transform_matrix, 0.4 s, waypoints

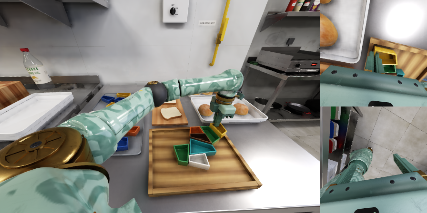R 348 -329 1087, 0 0 -100, -1 -100 0, 110. L 623 207 935, -1 -2 -100, -58 -81 2, 3. Base. Head 50 34. Camera 161 68 1302, 53 64 -56, 77 -64 0
right matrix: 1.000 -0.006 0.001 0.348 -0.006 -1.000 -0.001 -0.329 0.001 0.001 -1.000 1.087; gripper: 0.110
left matrix: 0.811 -0.585 -0.010 0.623 -0.585 -0.811 -0.020 0.207 0.004 0.022 -1.000 0.935; gripper: 0.003
base: 0.000 0.000 0.000
head: 0.878 0.592

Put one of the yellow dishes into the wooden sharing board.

right matrix: 1.000 -0.006 0.001 0.348 -0.006 -1.000 -0.001 -0.329 0.001 0.001 -1.000 1.088
left matrix: 0.811 -0.585 -0.010 0.621 -0.585 -0.811 -0.021 0.207 0.004 0.023 -1.000 0.925; gripper: 0.000
